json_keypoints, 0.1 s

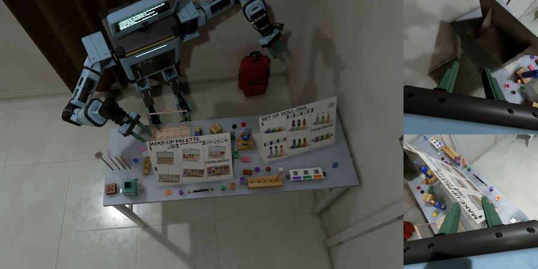R 560 -196 354, 56 47 -68, 64 -77 -1, 40. L 418 598 358, 59 26 -77, 40 -92 -1, 46. Base. Camera 1300 -142 1605, -44 13 -89, 41 91 -7
{"right": {"points": [493.1, -253.1, 435.9, 540.8, -173.1, 354.5, 579.6, -219.4, 354.0]}, "left": {"points": [347.7, 567.1, 449.9, 431.0, 568.3, 357.6, 404.9, 628.4, 358.1]}, "base": [0.0, 0.0, 0.000]}

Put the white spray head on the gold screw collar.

{"right": {"points": [494.0, -252.7, 435.7, 541.6, -172.7, 354.1, 580.4, -219.1, 353.6]}, "left": {"points": [348.4, 567.4, 449.5, 431.8, 568.5, 357.1, 405.7, 628.7, 357.6]}, "base": [16.0, 32.6, -0.075]}
